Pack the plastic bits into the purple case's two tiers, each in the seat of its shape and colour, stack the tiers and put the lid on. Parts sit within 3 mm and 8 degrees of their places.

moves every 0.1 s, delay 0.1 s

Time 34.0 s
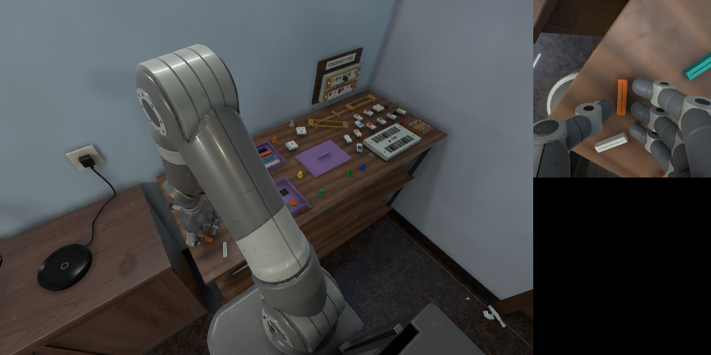C550 R442701353500600500537500593021t500477676i530520678m500521678r470521678e472544322

R501510499
R500507499
R499504500
R500502500i500501500
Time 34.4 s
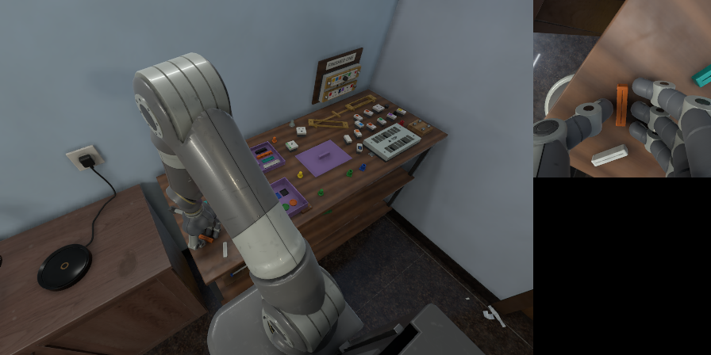C550 R442705353500600500537500593021t500477675i530520678m500521678r470521678e470546324

hold
Rt500503500i500496500m500496500r500496500
Rt500504500m500495500
Ri500495500r500495500
Rt500504500i500495500m500495500r500495500
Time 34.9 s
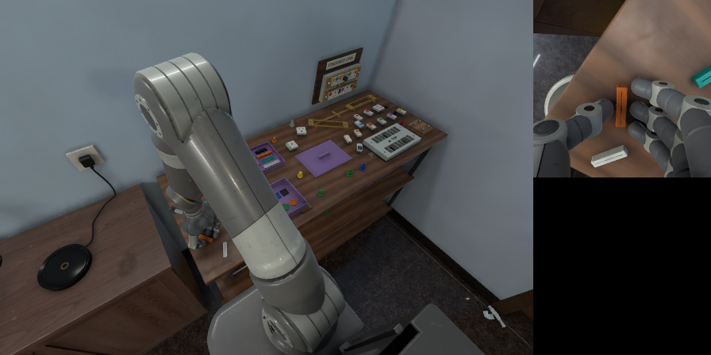C550 R442705353500600500537500593016t500478675i530517678m500518678r470518678e470546324

Rt500504500i500495500m500495500r500495500
Ri500495500m500495500r500495500
Rt500499500i500495500m500495500r500495500
Rt500502500i500499500m500499500r500499500
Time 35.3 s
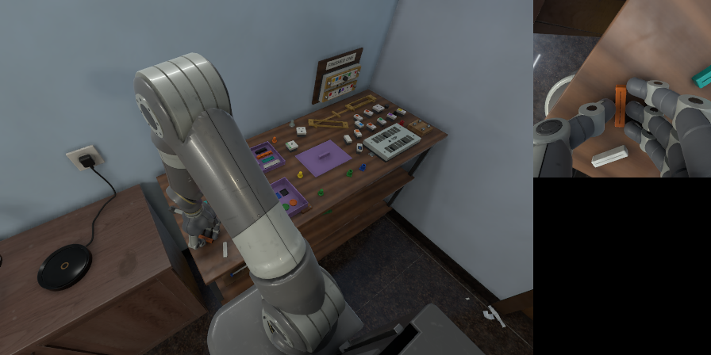C550 R442705353500600500537500593010t500479676i530512678m500513678r470513678e470546324

Rt500506498i500499499m500498499r500499499
Rt500510496i500498498m500498498r500498498
Rt500511496i500496498m500496498r500497498
Rr500496498
Rt500509497
hold
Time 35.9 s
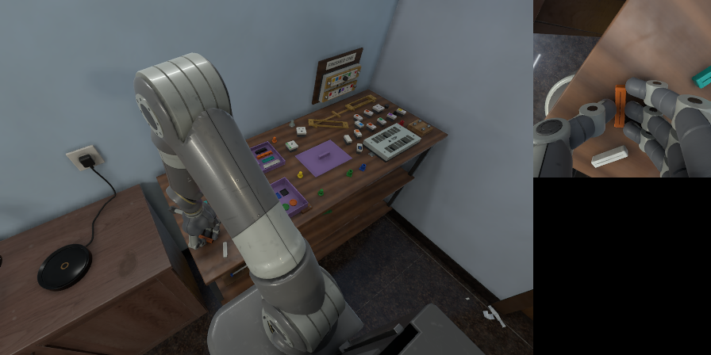C550 R442705353500600500537500593009t500481675i530512678m500513678r470513677e470546324

hold
R500499500
R500496500
R501488501500498500500
R502480503500496500500
R506474513499493500500
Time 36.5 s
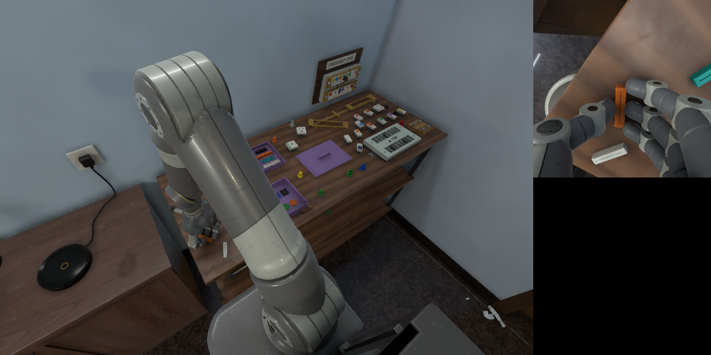C550 R442701354500600500535500594009t500481675i530513678m500513678r470513677e473543322

R511472524498490500500
R517477536497488501500
R520483545497487501500
R522489549497486500500
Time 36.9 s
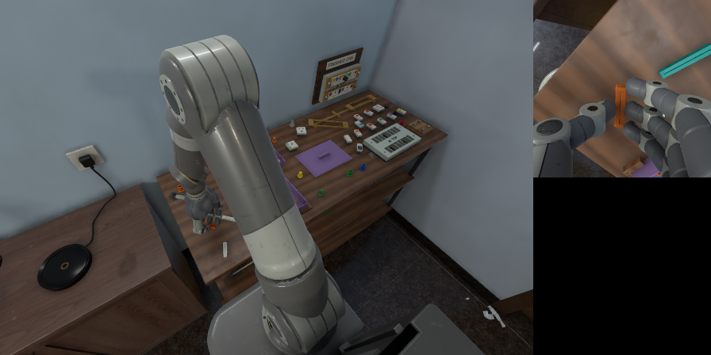C550 R448690366499600497519503598009t500481675i530513678m500513678r470513677e485540326

R522494550497486500500
R523497550498486500500
R522499550498486500500
R522500550498486500500e516519529
